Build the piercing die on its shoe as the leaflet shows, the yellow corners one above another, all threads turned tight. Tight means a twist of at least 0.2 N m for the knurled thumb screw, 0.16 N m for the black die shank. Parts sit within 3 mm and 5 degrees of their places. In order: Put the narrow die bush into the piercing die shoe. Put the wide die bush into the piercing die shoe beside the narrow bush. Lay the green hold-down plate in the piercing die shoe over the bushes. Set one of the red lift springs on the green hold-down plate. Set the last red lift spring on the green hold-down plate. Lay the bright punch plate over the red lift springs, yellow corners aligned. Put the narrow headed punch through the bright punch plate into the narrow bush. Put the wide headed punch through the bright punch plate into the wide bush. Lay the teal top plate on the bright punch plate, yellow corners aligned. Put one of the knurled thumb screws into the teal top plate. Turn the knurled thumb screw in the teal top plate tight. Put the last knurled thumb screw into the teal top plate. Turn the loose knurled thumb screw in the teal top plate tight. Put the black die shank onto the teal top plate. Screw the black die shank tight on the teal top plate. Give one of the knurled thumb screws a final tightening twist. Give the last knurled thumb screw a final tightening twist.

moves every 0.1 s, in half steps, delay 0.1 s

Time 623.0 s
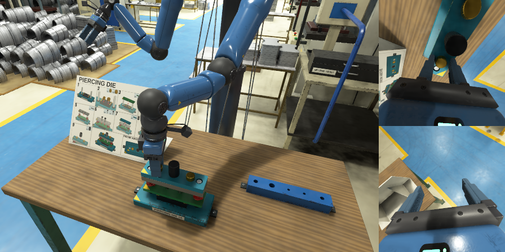C535 R374578539442569457440500580094e464593555 L481629373500600500494500400030e532573435

hold
L499500497
hold
hold
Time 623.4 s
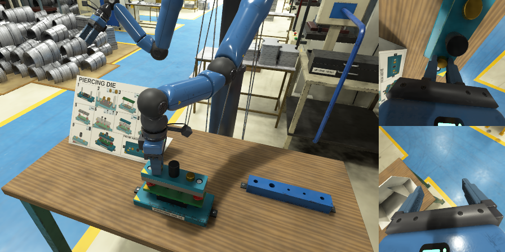C535 R374578540442569457440500580094e464593555 L481629373500600501494501400024e532573435

hold
L499500497497506501500
L499500497497512501500
L499500497500518500500
L499500497500520500500
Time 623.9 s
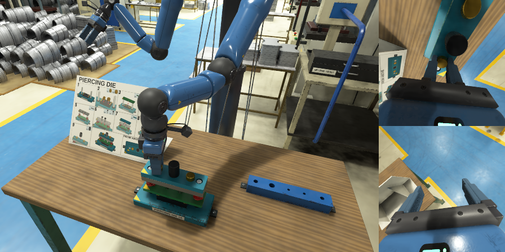C535 R374578540442569457440500580094e464593555 L481629373500600500489500401024e532573435

L501500498500496500500
hold
hold
hold
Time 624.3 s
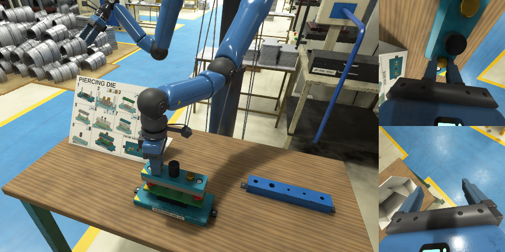C535 R374578540442569457440500580094e464593555 L481629373500600500489500401024e532573435

hold
L501500498500510500500
L501500498500522500500
L501500498500528500500
L501500498500530500500
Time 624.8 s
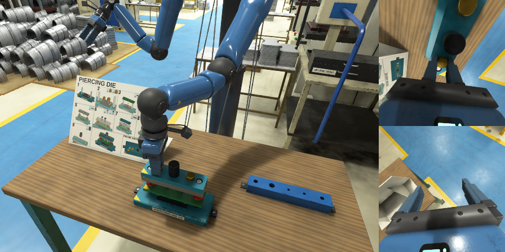C535 R374578540442569457440500580094e464593555 L481629373500600500480500402025e532573435

L501500498500528500500
L499500497500526500500
L499500497500522500500
L499500497499518502500
